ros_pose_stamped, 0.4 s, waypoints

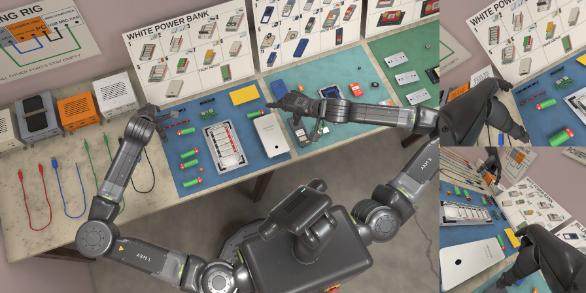R 486 -160 100, 20 17 -97, 74 62 26, 72, tips 15 -12 123, 16 106 124, 6 44 74, -10 41 66, -21 39 60. L 582 241 117, -9 -19 -98, -100 0 10, 96, tips 15 12 123, 24 -105 124, 6 -106 125, -10 -40 66, -21 -39 60. Base. Camera 55 209 1279, 32 -10 -94, -34 -94 -1
right_pose: {position: {x: 0.4855, y: -0.1596, z: 0.0997}, orientation: {x: 0.418, y: 0.899, z: 0.118, w: 0.054}}
right_gripper: {position: 0.0718}
right_thumb: {thumb_x: 0.0151, thumb_y: -0.0123, thumb_z: 0.1230}
right_index: {index_x: 0.0155, index_y: 0.1055, index_z: 0.1238}
right_middle: {middle_x: 0.0061, middle_y: 0.0436, middle_z: 0.0742}
right_ring: {ring_x: -0.0096, ring_y: 0.0405, ring_z: 0.0665}
right_little: {little_x: -0.0210, little_y: 0.0392, little_z: 0.0596}
left_pose: {position: {x: 0.5823, y: 0.2415, z: 0.1169}, orientation: {x: 0.706, y: -0.700, z: 0.035, w: 0.103}}
left_gripper: {position: 0.0960}
left_thumb: {thumb_x: 0.0151, thumb_y: 0.0123, thumb_z: 0.1230}
left_index: {index_x: 0.0239, index_y: -0.1054, index_z: 0.1244}
left_middle: {middle_x: 0.0060, middle_y: -0.1062, middle_z: 0.1253}
left_ring: {ring_x: -0.0099, ring_y: -0.0400, ring_z: 0.0662}
left_little: {little_x: -0.0215, little_y: -0.0386, little_z: 0.0600}
base: {forward: 0.0000, left: 0.0000, turn_left: 0.000}

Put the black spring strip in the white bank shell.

right_pose: {position: {x: 0.4854, y: -0.1604, z: 0.0996}, orientation: {x: 0.418, y: 0.899, z: 0.118, w: 0.054}}
right_gripper: {position: 0.0713}
right_thumb: {thumb_x: 0.0149, thumb_y: -0.0120, thumb_z: 0.1231}
right_index: {index_x: 0.0157, index_y: 0.1056, index_z: 0.1242}
right_middle: {middle_x: 0.0061, middle_y: 0.0436, middle_z: 0.0741}
right_ring: {ring_x: -0.0096, ring_y: 0.0406, ring_z: 0.0664}
right_little: {little_x: -0.0210, little_y: 0.0384, little_z: 0.0598}
left_pose: {position: {x: 0.6218, y: 0.1922, z: 0.1273}, orientation: {x: 0.707, y: -0.707, z: 0.001, w: -0.001}}
left_thumb: {thumb_x: 0.0150, thumb_y: 0.0120, thumb_z: 0.1231}
left_index: {index_x: 0.0231, index_y: -0.1057, index_z: 0.1242}
left_ring: {ring_x: -0.0100, ring_y: -0.0401, ring_z: 0.0660}
left_little: {little_x: -0.0204, little_y: -0.0384, little_z: 0.0608}
base: {forward: -0.0001, left: -0.0001, turn_left: 0.000}
